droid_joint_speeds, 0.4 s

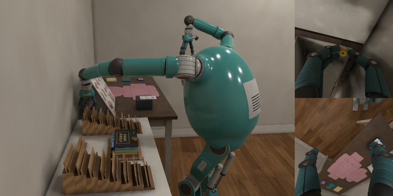R joints 107 95 -58 109 116 -110 -45, 386 -343 368, 1 0 -100, 0 100 0, 126, tips 0 -75 146, 12 74 147, -12 74 147. L joints 93 55 -92 44 -66 66 61, 657 359 63, 13 -14 -98, 55 84 -4, 18, tips 0 18 144, 12 -17 145, -12 -18 146. Torso joints 450. Base. Camera -577 1273 576, 61 -74 -28, -77 -64 1

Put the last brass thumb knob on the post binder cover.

[0.01, 0.00, 0.01, 0.00, 0.00, -0.01, 0.00, 0.00, 0.000, 0.000, 0.000, 0.000, 0.000, 0.000, 0.000, 0.000, 0.000, 0.17, 0.38, -0.20, 0.74, -0.16, -0.19, 0.12, 0.98, 0.000, 0.000, 0.000, 0.000, 0.000, 0.000, 0.000, 0.000, 0.000, -0.002, 0.000, 0.000, 0.000]
